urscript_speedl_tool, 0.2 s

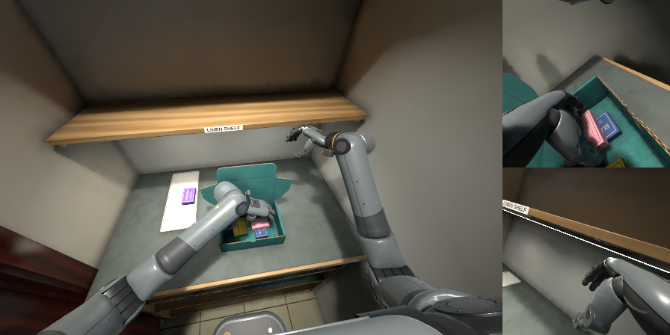R 165 399 521, -49 83 28, -34 -47 81, 52, tips 17 13 123, 27 81 125, 6 81 125, -16 81 121. L 33 632 327, 3 100 0, -99 3 -17, 66, tips 17 -7 124, 27 -89 125, 6 -89 125, -16 -84 121. Base. Camera 1524, 0 70 71, 100 0 0

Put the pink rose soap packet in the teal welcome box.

speedl(in_tool([0.000, 0.000, 0.000, 0.00, 0.00, 0.00]), a=5) # right
rq_move(117) # right
set_thumb([0.000, 0.000, 0.000]) # right
set_index([0.000, 0.000, 0.000]) # right
set_middle([0.000, 0.000, 0.000]) # right
set_ring([0.000, 0.000, 0.000]) # right
speedl(in_tool([0.001, 0.002, 0.020, 0.00, 0.00, 0.00]), a=5) # left
rq_move(119) # left
set_thumb([-0.006, 0.040, 0.000]) # left
set_index([0.005, -0.023, -0.001]) # left
set_middle([0.000, -0.008, 0.001]) # left
set_ring([0.000, 0.000, 0.000]) # left
set_base([0.000, 0.000, 0.00])
